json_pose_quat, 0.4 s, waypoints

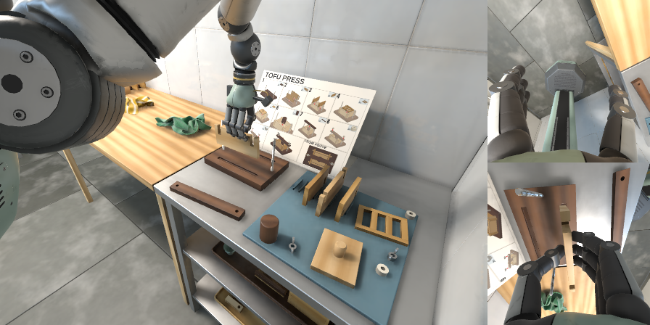R 440 -509 160, -4 5 -100, -62 78 6, 6, tips 0 -13 144, 23 11 146, 0 11 146, -23 11 146. L 485 -13 189, 0 0 -100, 0 -100 0, 126, tips 0 76 145, 23 -74 147, 0 -74 147, -23 -74 147. Base. Camera -195 -368 483, 81 -19 -55, -22 -97 0
{"right": {"position": [0.440, -0.509, 0.160], "rotation": [0.011, 0.330, -0.944, -0.029], "gripper": 0.006, "thumb": [0.000, -0.013, 0.144], "index": [0.023, 0.011, 0.146], "middle": [0.000, 0.011, 0.146], "ring": [-0.023, 0.011, 0.146]}, "left": {"position": [0.485, -0.013, 0.189], "rotation": [0.001, -1.000, 0.000, 0.001], "gripper": 0.126, "thumb": [0.000, 0.076, 0.145], "index": [0.023, -0.074, 0.147], "middle": [0.000, -0.074, 0.147], "ring": [-0.023, -0.074, 0.147]}, "base": [0.000, 0.000, 0.000]}

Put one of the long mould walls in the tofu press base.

{"right": {"position": [0.440, -0.509, 0.117], "rotation": [0.009, 0.329, -0.944, -0.028], "gripper": 0.000, "thumb": [0.000, 0.007, 0.134], "index": [0.023, -0.001, 0.141], "middle": [0.000, -0.002, 0.141], "ring": [-0.023, -0.002, 0.141]}, "left": {"position": [0.486, -0.012, 0.189], "rotation": [0.000, -1.000, 0.000, 0.001]}}
